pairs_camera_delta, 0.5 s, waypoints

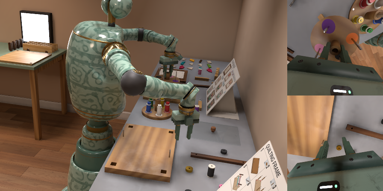R 173 181 1341, -7 93 37, 96 -5 28, 44. L 149 -129 1904, -7 92 39, -86 14 -49, 31. Base. Camera 778, 6 -92 -38

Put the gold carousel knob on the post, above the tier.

R: position x=+28 y=+63 z=-75 rotation rx=+0.7 ry=-8.2 rz=-3.3 | L: position x=-22 y=+7 z=-74 rotation rx=+1.3 ry=-23.1 rz=-9.8 grip=-11 | base forward=+0 left=+0 turn_left=+0.0
